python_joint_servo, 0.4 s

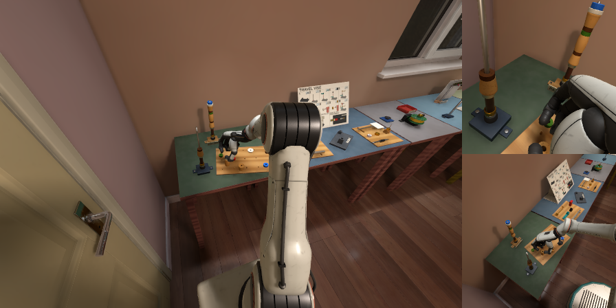R joints 22 30 99 46 48 -77, 692 -72 85, -5 38 -93, 99 13 0, 19, tips 24 38 155, 24 95 157, 9 61 105, -14 58 92, -31 55 84. Torso joints 425. Camera 21 127 738, 70 -25 -67, -34 -94 0
arm.servo_j([0.379, 0.515, 1.726, 0.800, 0.834, -1.339])
arm.gripper.move(0.019)
arm.move_thumb(0.024, 0.038, 0.155)
arm.move_index(0.024, 0.095, 0.157)
arm.move_middle(0.009, 0.061, 0.105)
arm.move_ring(-0.014, 0.058, 0.092)
arm.move_little(-0.031, 0.055, 0.084)
torso.move(0.425)

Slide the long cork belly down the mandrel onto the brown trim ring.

arm.servo_j([0.409, 0.537, 1.734, 0.818, 0.828, -1.389])
arm.move_ring(-0.014, 0.057, 0.093)
arm.move_little(-0.030, 0.055, 0.084)
